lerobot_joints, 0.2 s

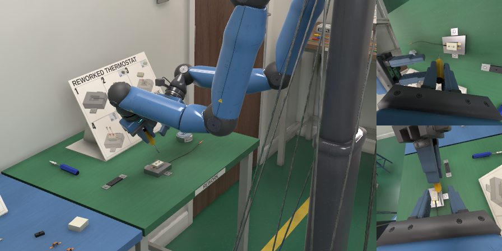R joints -19 9 83 48 -77 104, 466 89 131, 0 76 -64, 100 0 0, 42. L joints 8 5 95 35 -102 -19, 462 142 129, 0 -57 -82, 31 78 -54, 17. Torso joints 841. Base. Camera -571 1479 916, 50 -76 -41, -84 -55 1
{"right_j1.pos": -19.1, "right_j2.pos": 8.5, "right_j3.pos": 83.4, "right_j4.pos": 47.9, "right_j5.pos": -76.9, "right_j6.pos": 104.0, "right_grip.pos": 44, "left_j1.pos": 7.9, "left_j2.pos": 4.6, "left_j3.pos": 95.0, "left_j4.pos": 35.3, "left_j5.pos": -102.5, "left_j6.pos": -19.0, "left_grip.pos": 18, "t1.pos": 841.0, "forward.pos": 0.0, "left.pos": 0.0, "turn_left.pos": 0.0}

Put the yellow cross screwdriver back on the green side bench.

{"right_j1.pos": -19.0, "right_j2.pos": 8.6, "right_j3.pos": 83.2, "right_j4.pos": 48.1, "right_j5.pos": -76.9, "right_j6.pos": 103.9, "right_grip.pos": 44, "left_j1.pos": 10.1, "left_j2.pos": 5.8, "left_j3.pos": 91.5, "left_j4.pos": 39.1, "left_j5.pos": -102.5, "left_j6.pos": -7.3, "left_grip.pos": 0, "t1.pos": 841.1, "forward.pos": 0.1, "left.pos": 0.0, "turn_left.pos": 0.0}
